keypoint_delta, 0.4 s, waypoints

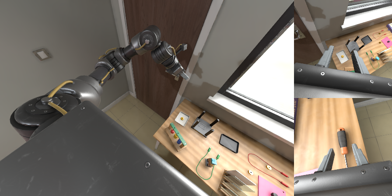R 763 790 -279, 52 73 -45, -65 0 -76, 48. L 214 361 460, 71 68 15, 21 0 -98, 49. Base. Camera 869, 0 79 62, 100 0 0

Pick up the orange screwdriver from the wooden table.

R513536495499500498497500499 L500500500 B500500500
